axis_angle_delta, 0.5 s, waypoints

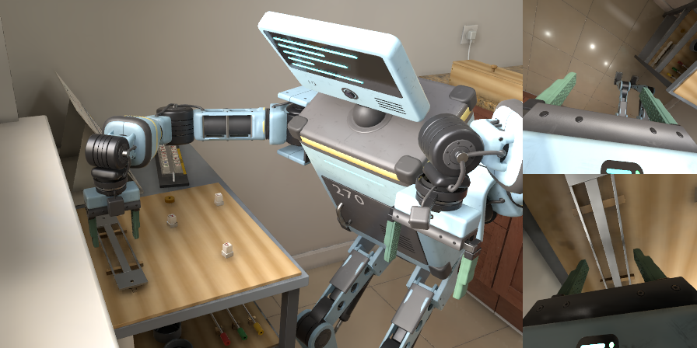R 610 -314 53, 1 0 -100, -96 27 -1, 78. L 420 323 229, 0 0 -100, 0 -100 0, 110. Base. Camera 1056 626 697, -62 -66 -43, -74 68 3

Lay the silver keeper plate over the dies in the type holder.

right position: -0.2 -0.6 -2.4
left position: 0.0 0.0 0.0
base: 0.0 0.0 0.0
